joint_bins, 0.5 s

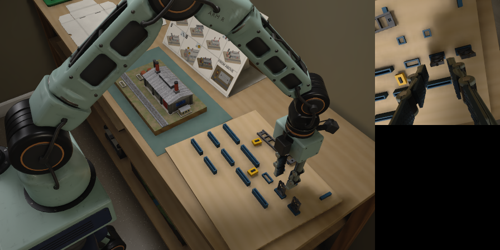R joints 10 45 -17 95 18 43 -31, 519 -203 96, 0 0 -100, -9 -100 0, 35. Torso joints 424. Base. Camera 22 -524 871, 37 58 -73, 83 -55 -2

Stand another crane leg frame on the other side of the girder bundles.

131 139 132 127 131 117 126 64 128 128 128 128
